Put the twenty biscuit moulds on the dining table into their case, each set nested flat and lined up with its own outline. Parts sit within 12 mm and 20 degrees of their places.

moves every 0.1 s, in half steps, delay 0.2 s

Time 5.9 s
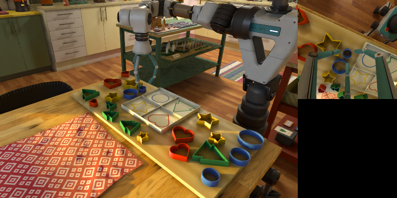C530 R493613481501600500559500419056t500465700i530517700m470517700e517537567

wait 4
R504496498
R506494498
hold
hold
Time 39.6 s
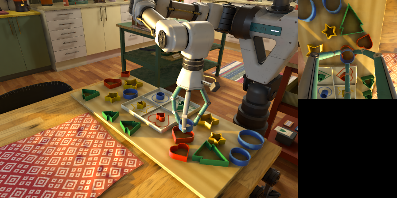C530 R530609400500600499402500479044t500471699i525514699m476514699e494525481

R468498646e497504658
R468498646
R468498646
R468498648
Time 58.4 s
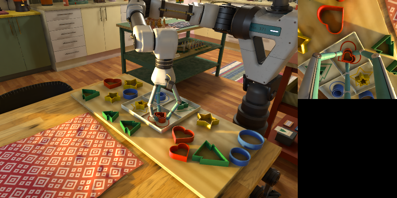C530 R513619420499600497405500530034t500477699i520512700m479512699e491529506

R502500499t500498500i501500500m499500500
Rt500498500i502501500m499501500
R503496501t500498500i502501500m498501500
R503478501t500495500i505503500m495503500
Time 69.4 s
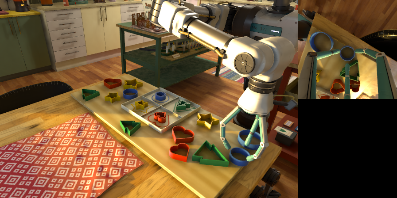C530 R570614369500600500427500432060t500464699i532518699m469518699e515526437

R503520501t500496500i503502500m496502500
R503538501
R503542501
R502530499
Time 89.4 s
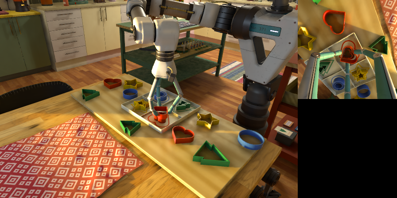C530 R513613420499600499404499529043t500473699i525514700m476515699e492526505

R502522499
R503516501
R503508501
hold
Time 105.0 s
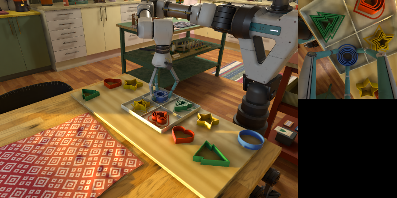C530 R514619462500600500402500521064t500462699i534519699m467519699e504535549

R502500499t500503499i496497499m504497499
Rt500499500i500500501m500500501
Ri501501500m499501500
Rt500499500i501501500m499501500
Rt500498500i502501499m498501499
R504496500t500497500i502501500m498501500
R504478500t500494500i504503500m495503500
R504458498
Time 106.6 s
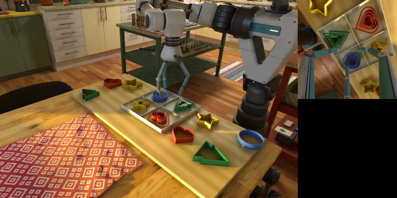C530 R526609449499600500404499528079t500454699i540523699m460523699e496527530

R599498389497518499500e483472334
R600500391497518499500
R595504400497516499500
R584510411499514498500
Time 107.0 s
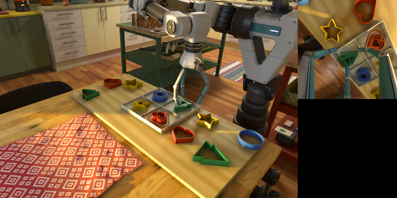C530 R543609430499600501407499538079t500454699i540523699m460523699e493521500

R565520432499510498500
R545526451497508499500
R526520474
R512510488
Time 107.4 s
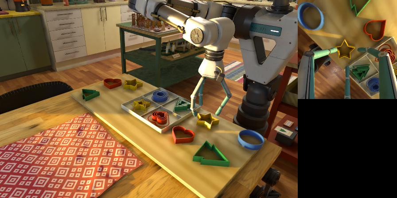C530 R555612417500600501410499544079t500454699i540523699m460523699e495521479

R506502498500500500500
hold
R502498499
hold
R502508499t500505500i496497500m504497500
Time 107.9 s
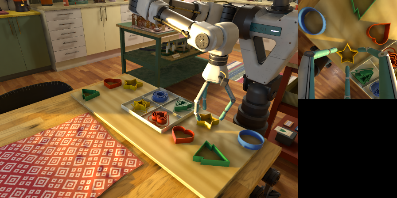C530 R556614415500600500411500545079t500454699i540523699m460523699e495522476

R502528499e497512499
R502540499t500505500i496497500m504498500
R502536499t500505500i496498500m504498500
R503524501t500505500i496498500m504498500
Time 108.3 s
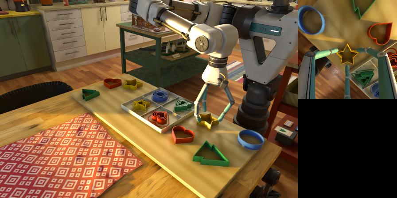C530 R556617415500600500411500545070t500459699i536521699m464521699e495523476

Rt500505500i496498500m504498500
Rt500505500i496498500m504498500
Rt500505500i496498500m504498500
Rt500505500i496498500m504497500
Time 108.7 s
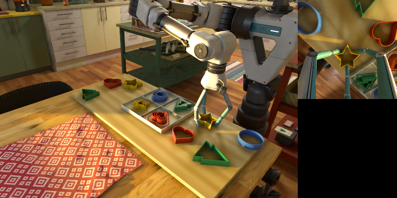C530 R556621416500600500411500545058t500466699i531518699m469518700e495525475

Rt500499500i496498500m500499500
R504490498t500503499i496498499m505497499
R504476498t500507498i492496498m511494497
R498460501500502500500i493497498
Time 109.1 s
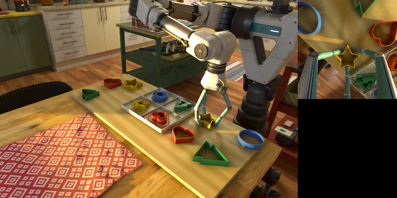C530 R556620416500600500411500545055t500467699i528516700m468518700e495525475

R487446505500506500500t500506499
R463446515500514500500m509494499
R432454529500524500500
R401466544500536500500i493499499m508493498e487494620
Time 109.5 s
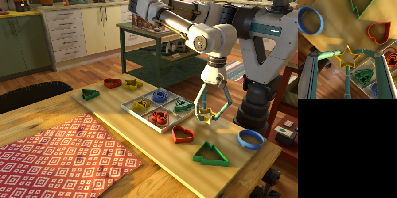C530 R554613416500600500412500548052t500469699i528515699m470518699e495522480

R375480554500546500500e490504641
R359490561501554502500e496510647
R353496564501556502500e504518639
R351498564501556502500e511520630
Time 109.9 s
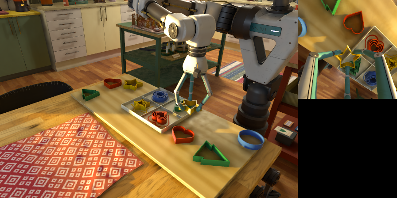C530 R534609424500600500427500568051t500470699i526515699m469518699e492521502

R351498564501556502500e516522615
R357500562501554502500i495500499m510494498e518522599
R372502556501548502500e516520576
R397506545501538502500
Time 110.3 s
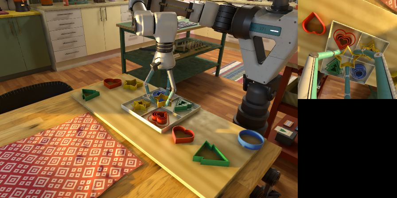C530 R507609435500600500453500588051t500470699i526515699m469518699e494525522

R430508529501526502500
R461508516501516502500
R483504507
hold
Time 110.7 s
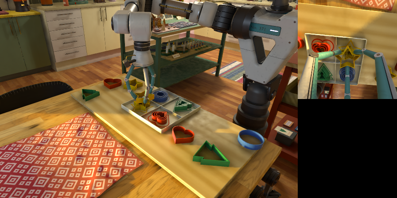C530 R493610441500600500470500595051t500470699i526516699m469518699e496527529

hold
R504498498
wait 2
Rt500503500i495501500
R502502499
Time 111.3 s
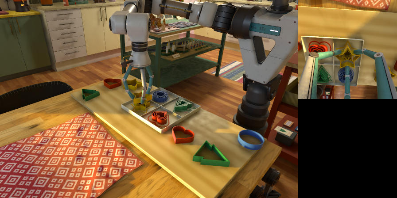C530 R492611441500600500471500596051t500470699i526516699m469518699e496527529

R500512496502498499500
R500520496504498498500
R502524495
R501524497
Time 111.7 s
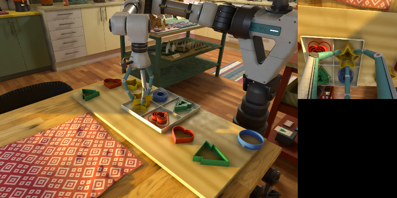C530 R492613441501600501470499596052t500469699i527516699m469518699e495528528

R502526499
R502526499
R502520499
R502512499
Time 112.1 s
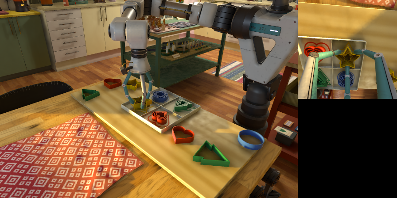C530 R491618441501600502470498596052t500469699i526516699m469518699e495530527

R502504499
hold
hold
hold
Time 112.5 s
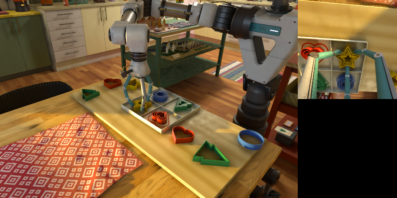C530 R491619441501600502470499596052t500470699i526516699m469518699e495530527

hold
Rt500502500i497500500m505497499
R502500499t500499500i500500501m500500501
Ri501501500m499500500
Rt500498500i502501500m499501500
Rt500498500i502502499m499501499
R504494500t500497500i503502500m498501500
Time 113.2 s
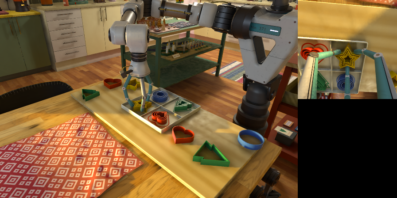C530 R491620440501600502470499596056t500468699i528517700m467519700e495531527

R504478500t500491500i508504500m493504500
R504458498t500488500i510505500m492504500
R506444493500508500500m496502500e503478503
R514442486500518500500e501474493
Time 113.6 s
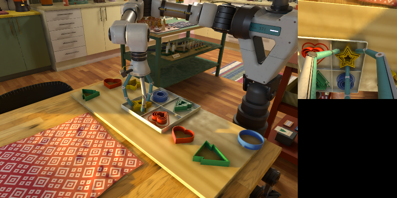C530 R491617441501600502470499596072t500459699i535521700m461523700e495530527

R527456467500540500500e496476476
R544474449500562500500e491482458
R557488429500584500500e487482432
R567494418500598500500
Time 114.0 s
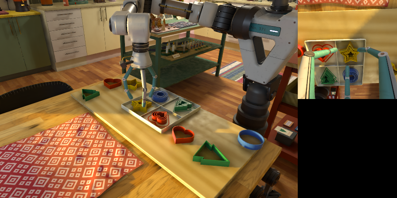C530 R496609435501600501496499600078t500455699i539523699m460523700e494525523

R571496412498608501500
R573496409499612503500
R574498408498612501500e498478401
R574498408500612500500
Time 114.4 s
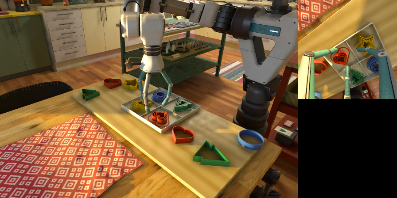C530 R508609420501600500556499583078t500455699i539523699m460523700e493522508

R574498408500614500500
R573500411500612500500
R569504415499606503500
R562510424499594503500e518488412
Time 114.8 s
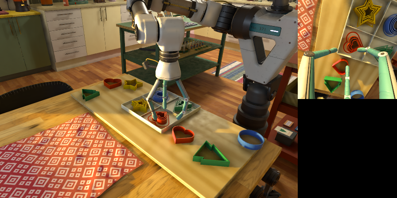C530 R519609406501600500592499538078t500455699i539523699m460523700e494517489

R550518442498572501500e515494433
R535524459500552500500
R519520479500530500500
hold
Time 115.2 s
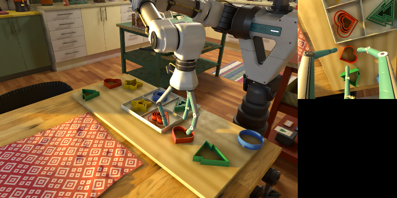C530 R528612395500600500600500492078t500455699i539523699m460523700e497516475

hold
hold
hold
R502518499t500503500i498498500m503499500
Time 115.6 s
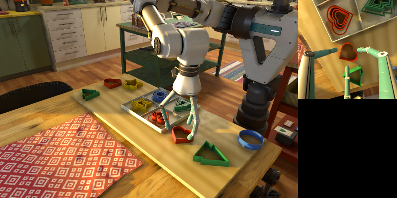C530 R529613394500600500599500486078t500455699i539523699m460523700e498516473

R502538499t500505500i496497500m504497500
R502542499m504497499
R502532499t500505500i496498500m504497500
Rt500505500i496498500m504498500
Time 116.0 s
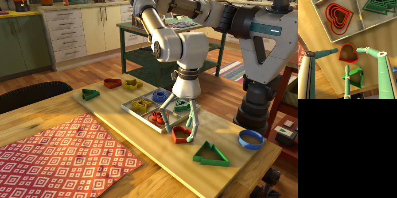C530 R529619394500600500599500487068t500459699i535520699m464520699e497519472

Ri496498500m504498500
Rt500504500i496498500m504498500
Rt500504500i496498500m504498500
Rt500504500i496498500m504498500
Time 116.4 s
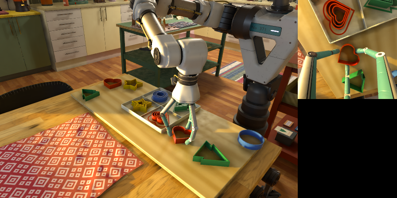C530 R529621394500600500599500486057t500465699i531518699m469518699e497520472

R504496498t500504500i496498500m504498500
R502484499t500502499i496498499m504498499
R502468499500498500500t500506499i491494498m509495498
R501452502500492500500
R500444506500482500500t500506499
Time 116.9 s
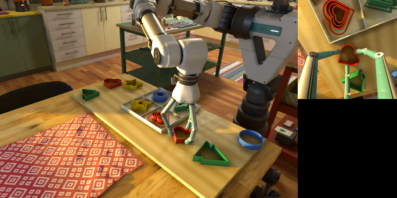C530 R529619394500600500599500487054t500467699i529517700m471517699e497519472

R496448512500460500500i491495498
R491458519500438500500
R485474526500414500500e491500536
R483488531500400500500
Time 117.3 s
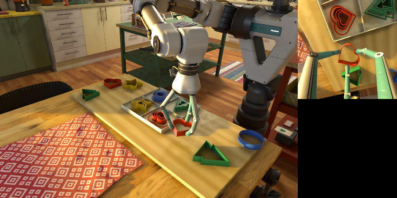C530 R528610396500600500600500507053t500468699i529517699m471516699e497516476

R482496534500390500500
R482498534500388500500
R482498534501386502500
R482496534501386502500
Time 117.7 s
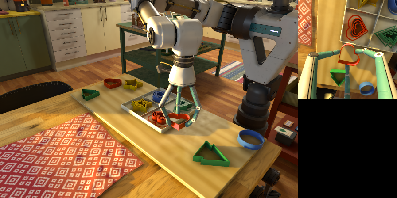C530 R524609401500600500577500564053t500468699i529517699m471516699e495518483

R482498534503386501500e491516541
R480498534502386499500e492518542
R482498534500386500500e495514539
R482498534500386500500
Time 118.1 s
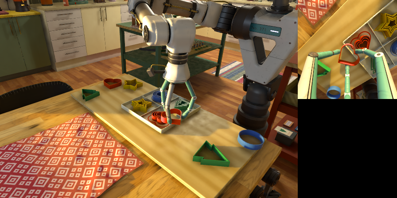C530 R521609406500600500529500596053t500468699i529517699m471516699e493521490

R482498534500384500500
R482498534500384500500
R480498534500386500500e497516545
R482498534501388502500e498512542
